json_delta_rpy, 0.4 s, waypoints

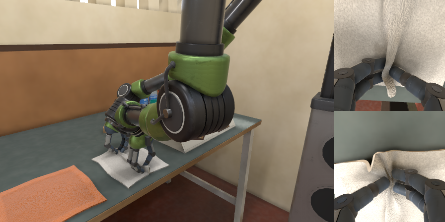R 575 48 16, 0 0 -100, -10 -100 0, 2, tips 0 -8 142, 12 11 144, -12 11 144. L 406 65 16, 0 0 -100, -9 -100 0, 1, tips 0 8 141, 12 -10 144, -12 -11 144. Base. Camera -106 513 448, 63 -71 -31, -75 -66 0

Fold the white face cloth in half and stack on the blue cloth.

{"right": {"position": {"x": -0.3, "y": 0.8, "z": 17.4}, "rotation": {"roll": 0.5, "pitch": -0.2, "yaw": 0.7}, "grip": 0.00, "thumb": {"thumb_x": 0.0, "thumb_y": 13.8, "thumb_z": -7.0}, "index": {"index_x": 0.0, "index_y": -13.5, "index_z": -5.0}, "middle": {"middle_x": 0.0, "middle_y": -13.0, "middle_z": -5.0}}, "left": {"position": {"x": -0.5, "y": -0.7, "z": 17.0}, "rotation": {"roll": 0.0, "pitch": 0.4, "yaw": 0.2}, "grip": 0.00, "thumb": {"thumb_x": 0.0, "thumb_y": -14.0, "thumb_z": -7.0}, "index": {"index_x": 0.0, "index_y": 12.9, "index_z": -5.1}, "middle": {"middle_x": 0.0, "middle_y": 12.8, "middle_z": -4.9}}, "base": {"forward": 0.5, "left": -0.3, "turn_left": 0.0}}
